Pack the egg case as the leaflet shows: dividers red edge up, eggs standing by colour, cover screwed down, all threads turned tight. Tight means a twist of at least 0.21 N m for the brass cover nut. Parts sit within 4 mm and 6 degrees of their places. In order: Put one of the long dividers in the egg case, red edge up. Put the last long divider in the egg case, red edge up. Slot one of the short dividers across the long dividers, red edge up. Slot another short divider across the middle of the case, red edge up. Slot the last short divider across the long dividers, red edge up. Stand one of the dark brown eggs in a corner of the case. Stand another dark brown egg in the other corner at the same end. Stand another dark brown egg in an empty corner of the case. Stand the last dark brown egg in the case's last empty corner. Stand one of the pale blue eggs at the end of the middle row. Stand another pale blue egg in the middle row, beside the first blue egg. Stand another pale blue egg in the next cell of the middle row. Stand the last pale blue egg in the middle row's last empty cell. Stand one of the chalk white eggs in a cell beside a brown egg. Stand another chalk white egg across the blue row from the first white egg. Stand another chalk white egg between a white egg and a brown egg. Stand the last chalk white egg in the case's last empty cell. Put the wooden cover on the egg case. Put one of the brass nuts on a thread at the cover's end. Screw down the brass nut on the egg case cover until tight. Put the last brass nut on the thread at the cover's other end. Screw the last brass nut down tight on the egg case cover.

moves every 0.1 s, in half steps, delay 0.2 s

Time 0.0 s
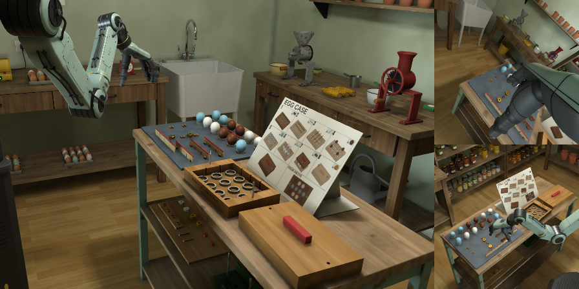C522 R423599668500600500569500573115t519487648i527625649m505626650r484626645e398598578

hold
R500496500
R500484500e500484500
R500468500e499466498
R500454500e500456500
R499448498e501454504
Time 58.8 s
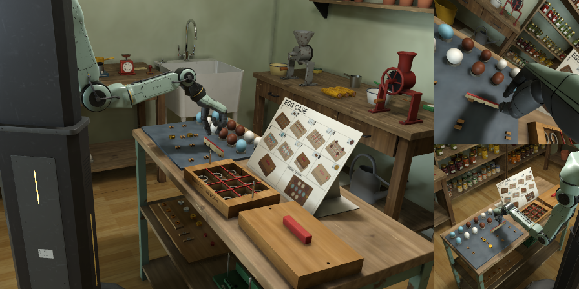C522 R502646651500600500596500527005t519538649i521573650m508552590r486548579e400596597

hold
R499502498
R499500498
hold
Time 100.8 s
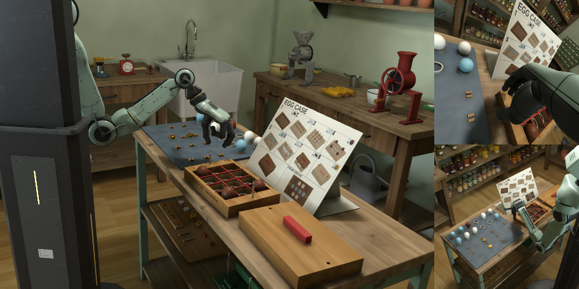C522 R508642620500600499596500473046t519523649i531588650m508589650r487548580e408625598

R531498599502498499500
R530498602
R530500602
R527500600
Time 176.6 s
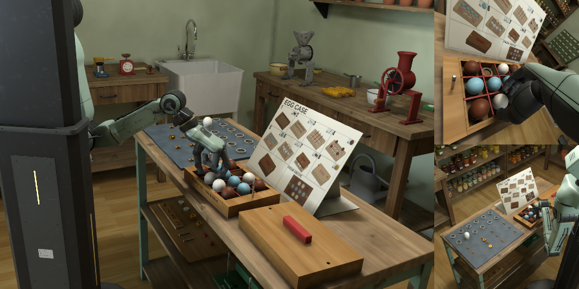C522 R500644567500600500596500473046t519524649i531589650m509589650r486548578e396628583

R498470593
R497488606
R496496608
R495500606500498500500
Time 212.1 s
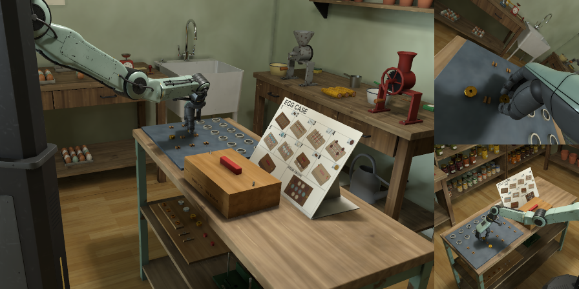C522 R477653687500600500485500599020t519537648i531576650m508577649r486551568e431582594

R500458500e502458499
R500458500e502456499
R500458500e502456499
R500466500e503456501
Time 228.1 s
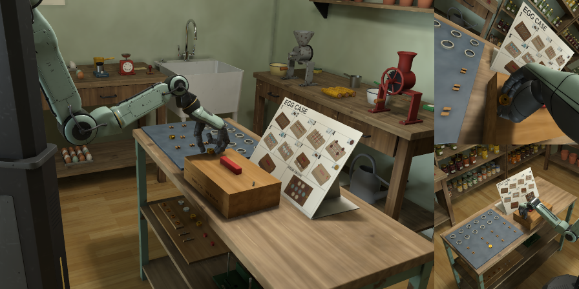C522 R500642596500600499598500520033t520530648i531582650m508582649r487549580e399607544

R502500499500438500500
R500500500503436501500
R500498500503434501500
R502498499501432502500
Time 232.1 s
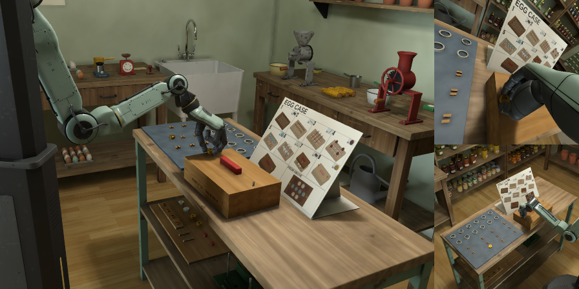C522 R500642596500600501598500482017t520538648i530575649m507574649r487551568e402605550

R501500497498568501500
R501500497498568501500
R501498497499564503500t502526490i499488496m500489495r500501500
R501498497499546503500t501509498i500496499m500496499
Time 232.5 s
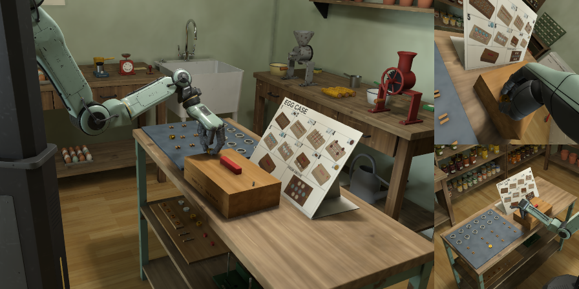C522 R500642597500600500576500435017t520538648i530575649m507574649r487551568e410600560

R501498496498524501500t500499500i500501500m500501500r500499500
Rr500499500
R499500498501502502500i499502500m500501500
Rt500501499m500501500
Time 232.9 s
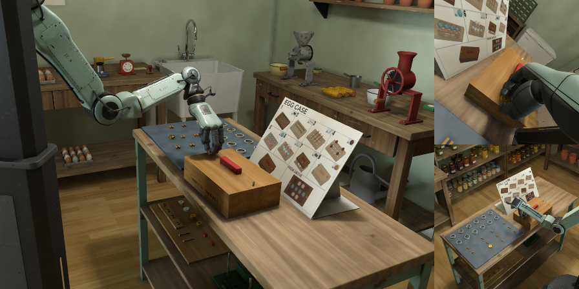C522 R500641596501600500554499416021t519535648i531575649m507575649r487551568e415596565

Rt500499499i500503500m500503500
Rt500495499i500505500m500506500r500499503
R499500498500488500500t500495500i501505500m501505500r500499506
R499500498500460500500t500496501i500503501m501504501r500498508
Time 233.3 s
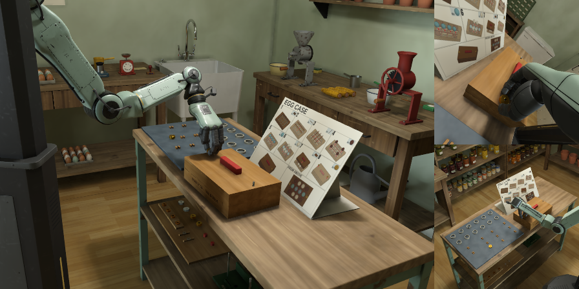C522 R500642596500600500554500416025t519534648i530578649m507577649r487550568e415596565

R497500499500438500500r500499507
R498500501500432500500t500500501m501501501r500499506
R498500501502430499500
R500500500502430499500r500500502
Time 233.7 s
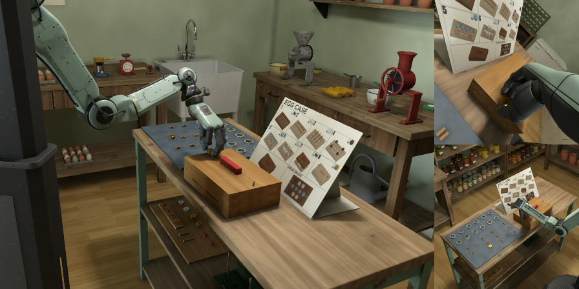C522 R500642596499600500578500438034t519529648i530582650m508582650r487548577e408602557

R500500500502430499500
R500500500502430499500
R499500498501432497500
R499500498501434497500i501500500
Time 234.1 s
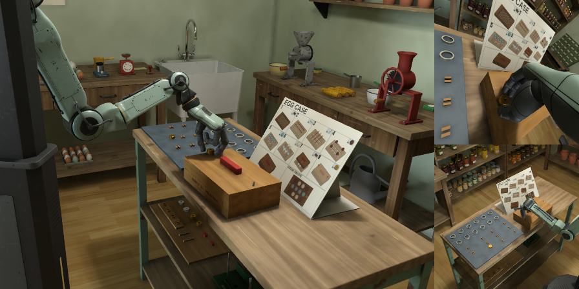C522 R500642596499600500599501487033t519530649i530582650m508582650r487548579e401606548

R500500500502436499500
R500500500500436500500
R500500500502436499500
R500500500503436501500
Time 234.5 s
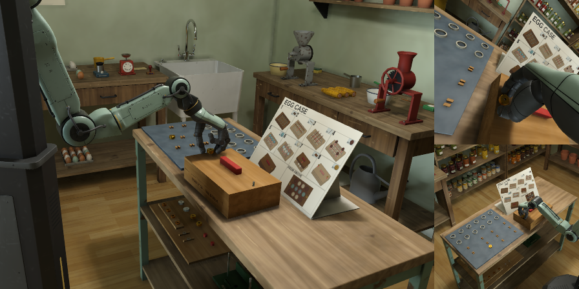C522 R500642596500600499591500542033t519530649i531582650m508582650r487548579e400607543

R500498500501436502500
R500498500501434502500
R500500500503432501500
R500500500503430501500
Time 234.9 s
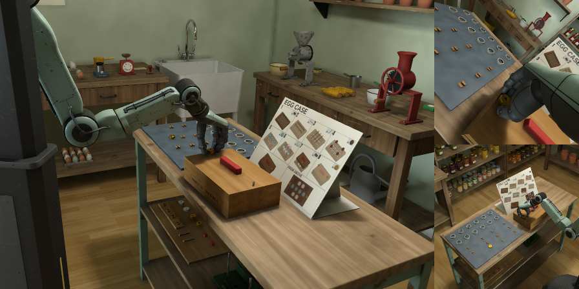C522 R500642596500600499565501576033t519530649i531582650m508582650r487548579e407605542

R500500500501430502500
R502498499501430502500
R503498501501430502500
R501498502500430500500
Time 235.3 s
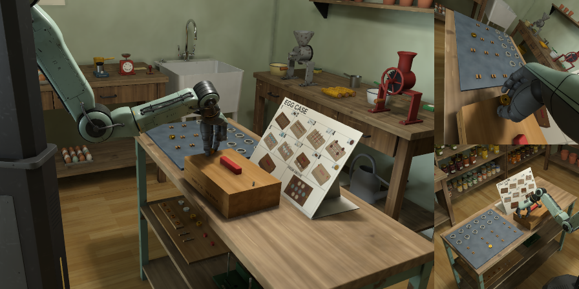C522 R500642596501600500517500599033t519530649i531582650m508582650r487548579e420599543

R500498500500430500500t500502500i500498500m500498500
R500498500499430503500t500505500i500495500m500495500
R500498500499434503500t500508500i500494500m500494500
R500498500501456502500t500505500i500494500m500494500
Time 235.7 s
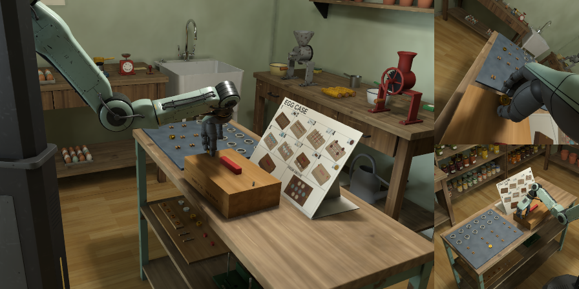C522 R500642596501600500458500591030t519532649i531580650m508580650r487548579e435590547

R498498501t500504500i500494500m500494500
R498498501498498501500t501509497i499495498m500495498r500500499
Rt502524492i498489496m499490495r500500497
R500500500500500500500t504536485i497484494m499484492r500500496
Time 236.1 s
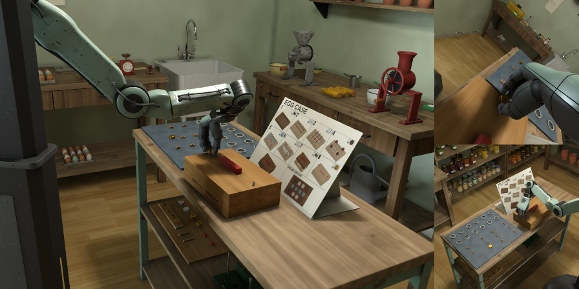C522 R500642596500600500441500581021t520535649i531575651m508575651r487548579e440585550

R500498500500502500500t504536485i497483494m499484492
R498498501500524500500t504536485i497482493m499483492r500500497
R498498501500550500500r500500497
R498498501500564500500r500500497
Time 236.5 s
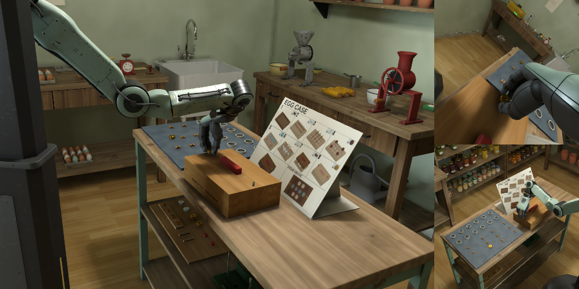C522 R500642596500600500443500582017t520538648i531574650m508574649r487548576e438587549

R498498501499568498500r500501497
R498498501501568497500r500501497
R500498500502568499500
R501498502500568500500r500501497
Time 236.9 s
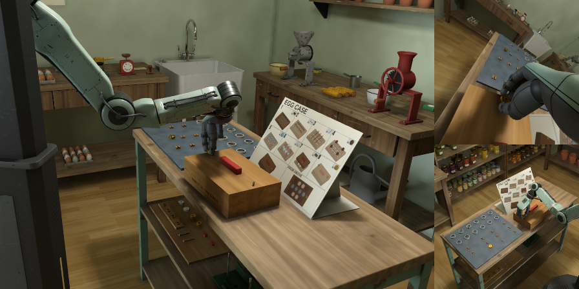C522 R500642596500600499488501599017t519538648i531574649m507574649r487549572e425597544

R501498502499568498500
R500498500499568498500
R501498502499568498500r500502499
R501498502499566498500
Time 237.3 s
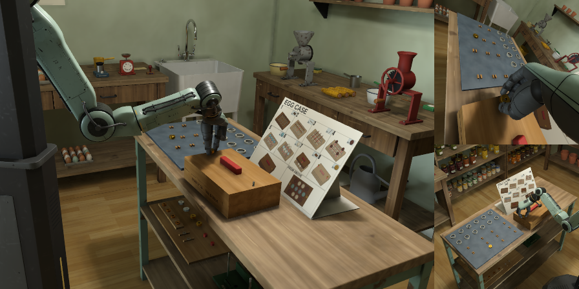C522 R500642596499600500540501592017t519538648i531574649m507574649r487550568e411604542

R500498500499566498500
R500498500499564498500
R500498500499562498500
R502498499500562500500
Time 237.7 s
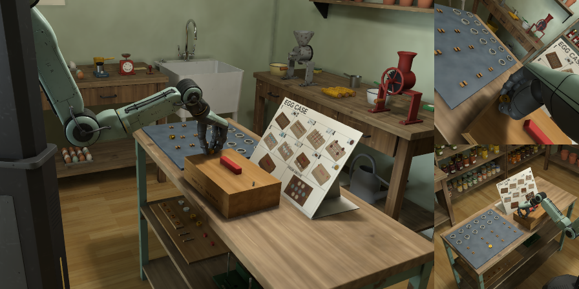C522 R500642596500600500580501560017t519538648i531574649m507574649r487552568e401607542

R502498499500564500500
R502498499500566500500
R502498499500566500500
R502498499498566501500
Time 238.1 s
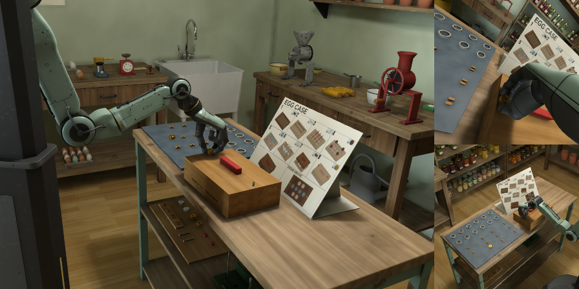C522 R500642596500600500600500509017t519538648i531574649m507574649r487552568e399607545

R502498499498568501500
R502500499498568501500
R502498499498568501500
R501498497498568501500
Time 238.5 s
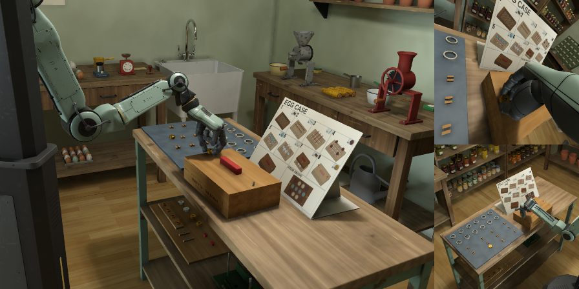C522 R500642596500600500591500458017t519538648i531574649m507574649r487552568e404604553

R501498497499568503500
R501498497499558503500t502521493i498490497m500491496
R501498497499536503500t500502500i500499500m500499500
R499498496501518502500t500499500i500501500m500501500
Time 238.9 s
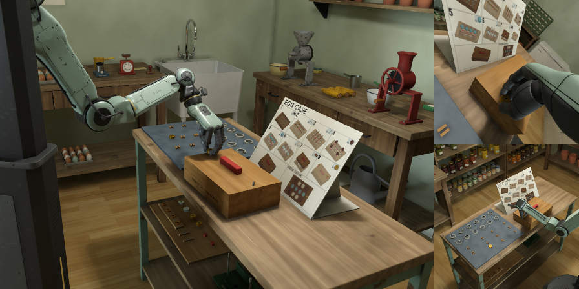C522 R500642597500600500564500423017t519538648i531574649m507574649r487552568e413598563

Ri500501500
R499500498t501501499i500501499m500501499
Rt501501499i500501500
Rt501498499i500505500m500504500
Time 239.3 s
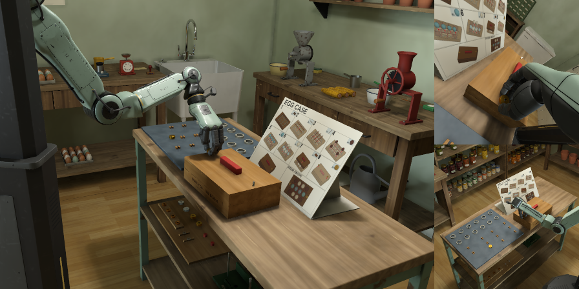C522 R500642596500600500554500416022t519534649i531575650m507575649r487552568e415596564

R500500500500498500500t501495500i500507501m500506501r500498505
R500500500500476500500t501494500r500499506
R498502501500448500500t500497500i499503500m501503500r500499506
R497500499500434500500r500499506
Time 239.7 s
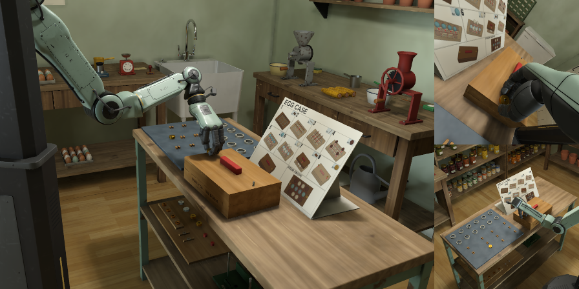C522 R500642596500600500556500417030t520531648i531581650m507580650r487551570e414597563

R497500499500430500500t500501500m501501500r500498505
R499500498500430500500r500498505
R499500498502430499500
R500500500502430499500
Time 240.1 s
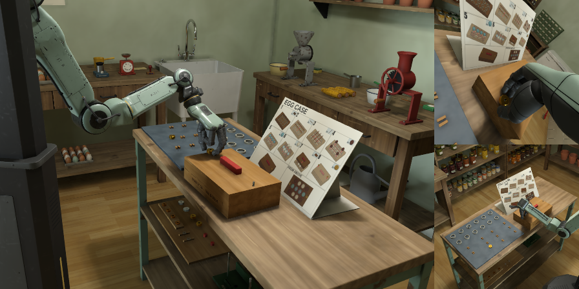C522 R500642596499600499589501455034t520529648i531582650m508582650r487549578e405604553

R500500500501432497500
R500500500501434497500
R497500499502434499500
R499500498503436501500
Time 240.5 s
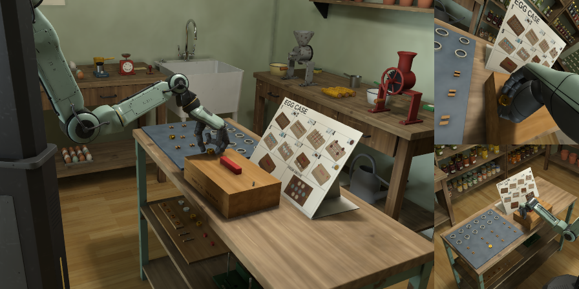C522 R500642596500600499600500506033t520530648i530582650m508582650r487548580e400607545

R500500500502438499500
R500500500500436500500
R500500500501436502500
R502500499503434501500
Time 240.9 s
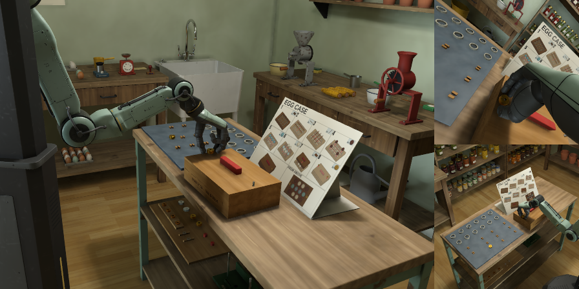C522 R500642596500600499585500552033t520530648i530582650m508582650r487548580e402607542

R502500499503432501500
R499500498501432502500
R500500500501430502500
R500500500501430502500
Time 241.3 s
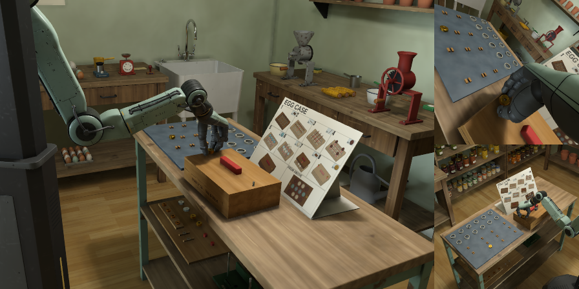C522 R500642596501600500548500587033t520530648i530582650m508582650r487548580e411603542

R500498500501430502500
R500498500501432502500
R500500500501432502500
R500500500501430502500t500501500i500498500m500497500
